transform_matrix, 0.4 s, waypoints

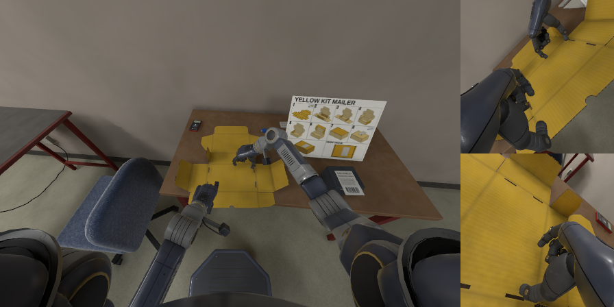R 539 -67 25, -1 0 -100, 18 98 0, 47, tips 16 4 123, 15 89 124, 6 44 75, -10 40 66, -21 40 59. L 351 68 64, 25 -5 -97, -93 26 -25, 29, tips 16 -17 107, 16 -77 107, 6 -44 74, -10 -40 66, -21 -39 60. Base. Head 0 52. Camera 108 0 665, 62 0 -78, 0 -100 0
right matrix: -0.984 0.179 -0.013 0.539 0.179 0.984 -0.001 -0.067 0.013 -0.004 -1.000 0.025; gripper: 0.047; thumb: 0.016 0.004 0.123; index: 0.015 0.089 0.124; middle: 0.006 0.044 0.075; ring: -0.010 0.040 0.066; little: -0.021 0.040 0.059
left matrix: -0.266 -0.931 0.249 0.351 -0.964 0.263 -0.047 0.068 -0.022 -0.253 -0.967 0.064; gripper: 0.029; thumb: 0.016 -0.017 0.107; index: 0.016 -0.077 0.107; middle: 0.006 -0.044 0.074; ring: -0.010 -0.040 0.066; little: -0.021 -0.039 0.060
base: 0.000 0.000 0.000
head: -0.001 0.899

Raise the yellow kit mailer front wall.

right matrix: -0.984 0.180 -0.006 0.538 0.180 0.984 0.006 -0.068 0.006 0.005 -1.000 0.004; thumb: 0.014 0.004 0.123; index: 0.015 0.089 0.123; little: -0.021 0.039 0.058
left matrix: -0.029 -0.942 0.333 0.348 -1.000 0.030 -0.002 0.041 -0.008 -0.333 -0.943 0.001; little: -0.021 -0.039 0.059
